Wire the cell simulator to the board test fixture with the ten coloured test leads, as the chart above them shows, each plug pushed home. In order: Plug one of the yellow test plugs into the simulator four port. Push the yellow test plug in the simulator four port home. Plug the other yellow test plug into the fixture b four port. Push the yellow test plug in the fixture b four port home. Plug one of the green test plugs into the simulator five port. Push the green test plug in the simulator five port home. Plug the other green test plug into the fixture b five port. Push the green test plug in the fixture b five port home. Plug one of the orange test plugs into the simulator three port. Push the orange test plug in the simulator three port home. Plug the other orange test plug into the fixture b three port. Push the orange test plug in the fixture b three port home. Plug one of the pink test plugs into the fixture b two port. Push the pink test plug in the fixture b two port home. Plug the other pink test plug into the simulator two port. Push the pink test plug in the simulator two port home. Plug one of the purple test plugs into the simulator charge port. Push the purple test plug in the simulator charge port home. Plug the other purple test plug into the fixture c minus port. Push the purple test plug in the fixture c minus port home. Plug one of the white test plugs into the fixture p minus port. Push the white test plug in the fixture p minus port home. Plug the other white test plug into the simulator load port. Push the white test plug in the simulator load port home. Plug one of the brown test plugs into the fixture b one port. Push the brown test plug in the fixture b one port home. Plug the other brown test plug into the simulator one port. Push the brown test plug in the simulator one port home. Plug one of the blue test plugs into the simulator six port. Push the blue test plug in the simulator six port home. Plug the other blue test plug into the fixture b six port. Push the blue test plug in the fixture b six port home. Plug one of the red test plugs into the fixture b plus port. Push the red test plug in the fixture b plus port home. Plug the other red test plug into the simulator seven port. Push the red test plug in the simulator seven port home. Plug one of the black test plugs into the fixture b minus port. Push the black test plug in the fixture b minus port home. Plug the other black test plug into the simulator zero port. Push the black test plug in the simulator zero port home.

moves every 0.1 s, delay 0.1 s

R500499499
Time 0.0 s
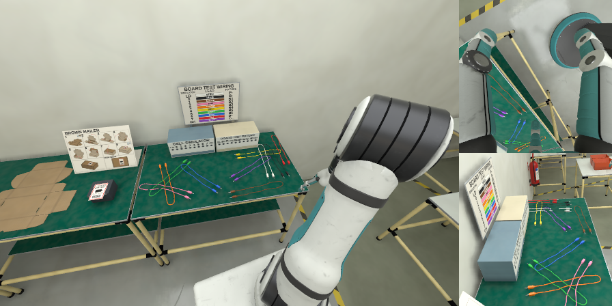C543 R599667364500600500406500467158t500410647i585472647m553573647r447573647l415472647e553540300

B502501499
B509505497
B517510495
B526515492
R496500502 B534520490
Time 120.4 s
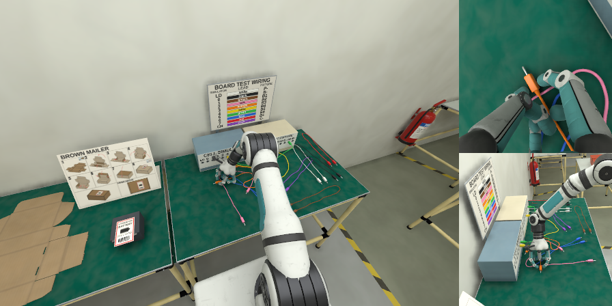C543 R484717421454587481580550533039t500528600i517494646m516522609r484522608l482495646e523596356

R501499499
hold
Ri494502500l506502500
Ri487504493l513504493
Ri487504493l513504493
Ri488504492l513504492
Ri488503492l513502492
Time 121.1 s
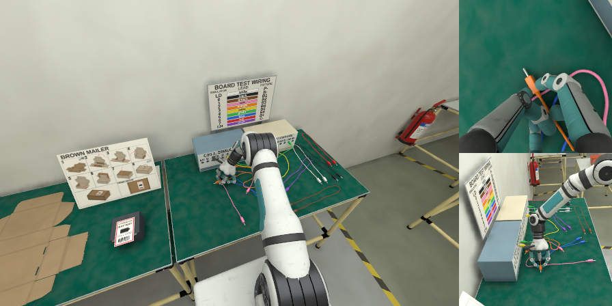C543 R484717421454587481580550533039t500528600i512498644m516522609r484522608l488498644e523596356

Ri487502492l513500492
hold
hold
hold
hold
R501496499
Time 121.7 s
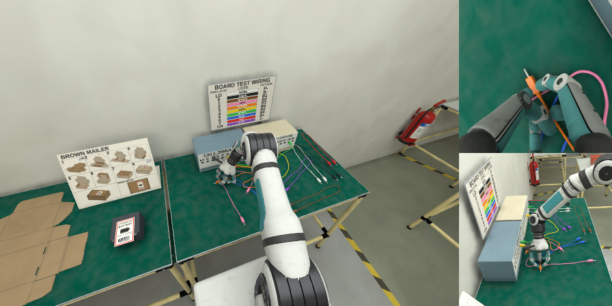C543 R484717421454587481580550533039t500528599i511498644m516522609r484522608l489499644e523596356

R501491499
R501477500501500498500
R501464499502502496500
R502456499502510493500
R506457499502519490500
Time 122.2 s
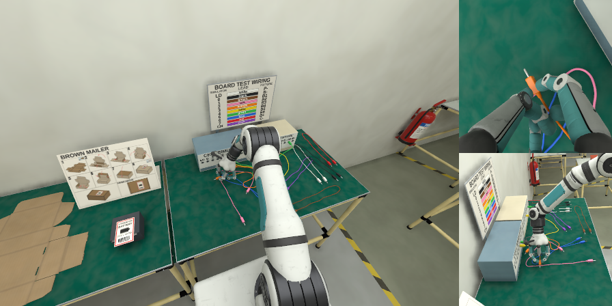C543 R485704421458590486585544529039t500528600i511498644m516522609r484522608l489499644e523584351

R509468499500531490500
R512481499499540493500
R514492500498544496500
R515497501498546499500
R515499501500546502500
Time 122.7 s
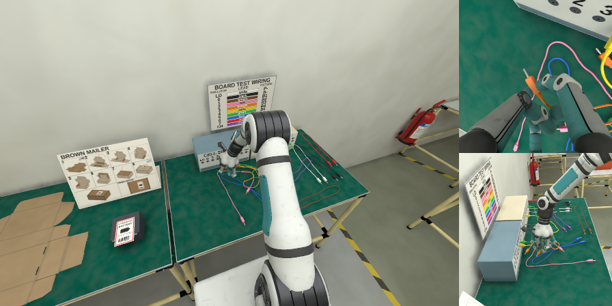C543 R491695423467594511586534462039t500528599i511498644m516522609r484522608l489499644e524567341

R514499502501546503500
R511501505504544505500
R507503509507539506500
R502505515508529506500
R497506521507518504500
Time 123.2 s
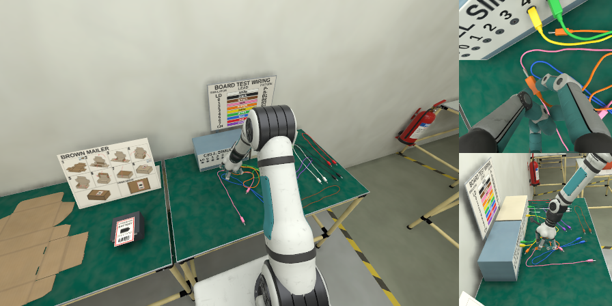C543 R496696427476590538538544419039t500528600i511498644m516522609r484522608l489499644e523563337

R495507521505509502500
R495506519
R497503512
R498500506
hold
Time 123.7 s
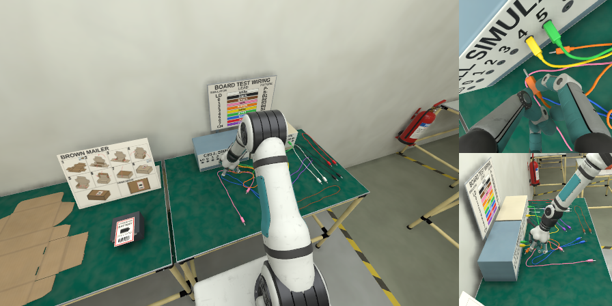C543 R494699437479586545526550417039t500528600i511498644m516522609r484522608l489499644e520568342

hold
hold
hold
hold
R501500500501501500500
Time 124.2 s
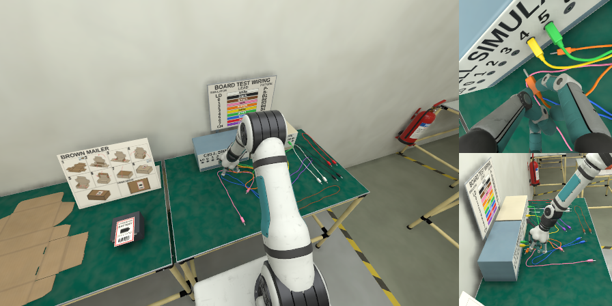C543 R494699437479586546527550418039t500528599i511498644m516522609r484522608l489499644e520569342

R500500502
R498500506501502501500
R497499510502502501500
R496500514
R495500515
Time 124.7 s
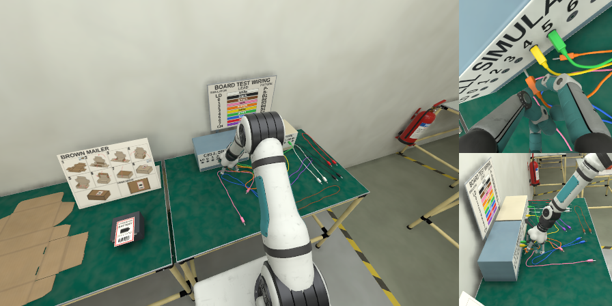C543 R492699442479585548524552418039t500528600i511498644m516522609r484522608l489499644e519571344

R495498515
R496498512
R498497508
R499498506
hold
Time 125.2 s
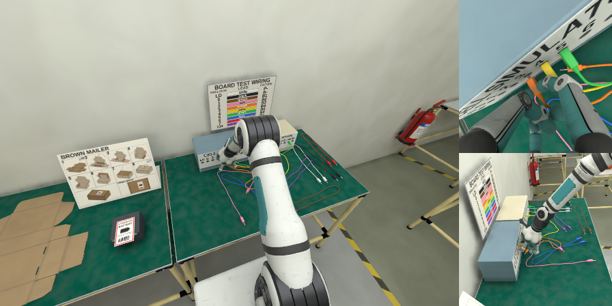C543 R490699447479585548524552418039t500528599i512500643m516522609r484522608l489501643e519574346

R500500502
R501500500
R501499499
R501499499
hold
